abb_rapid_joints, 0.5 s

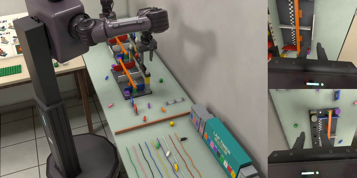R joints 104 44 -118 109 -69 4 85, 447 -195 1008, 0 0 -100, -93 37 0, 43. L joints 100 42 -124 79 -64 12 14, 550 309 972, 0 0 -100, -92 38 0, 25. Torso joints 843. Base. Camera -514 -1220 1963, 49 59 -64, 75 -66 -3
T_ROB_R: MoveAbsJ [104.4,44.2,-118.2,109.5,-69.3,3.6,85.2], vmax, fine, tool0;
T_ROB_R: g_MoveTo 43.0;
T_ROB_L: MoveAbsJ [99.7,42.2,-123.8,78.6,-64.5,12.2,14.4], vmax, fine, tool0;
T_ROB_L: g_MoveTo 25.0;
Set_torso [842.7];
Set_base [0.0,0.0,0.0];

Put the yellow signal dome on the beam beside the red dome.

T_ROB_R: MoveAbsJ [106.3,65.1,-125.9,113.4,-68.0,-2.0,67.5], vmax, fine, tool0;
T_ROB_L: MoveAbsJ [99.4,42.0,-123.8,78.3,-64.2,12.1,14.4], vmax, fine, tool0;
Set_torso [844.4];
Set_base [-0.1,0.0,0.0];
